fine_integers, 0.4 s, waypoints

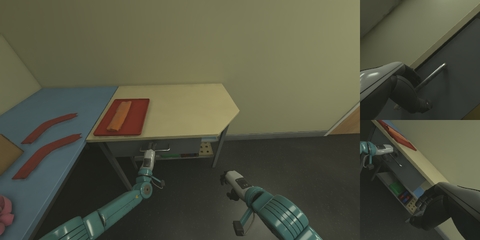R 375 -178 802, 17 4 -99, 96 21 17, 26, tips 15 26 124, 21 67 125, 4 67 126. L 617 145 712, 86 -2 -50, -50 1 -86, 44, tips 15 -17 125, 21 -77 125, 4 -76 125. Base. Head 0 41. Camera 169 0 1327, 75 0 -66, 0 -100 0
37477,-17793,80190,19017,23601,2066,2607,1518,2627,12433,2128,6721,12546,382,6747,12567,61698,14538,71152,-15722,16074,-9214,4428,1519,-1708,12474,2116,-7682,12495,412,-7591,12523,0,0,0,1,7195

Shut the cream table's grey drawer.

37478,-17792,80309,18934,23634,2006,2570,1529,2521,12474,2131,6701,12542,386,6741,12571,61498,14538,71352,-15648,16048,-9264,4493,1536,-1718,12476,2112,-7710,12497,413,-7820,12602,85,51,1,-3,7195
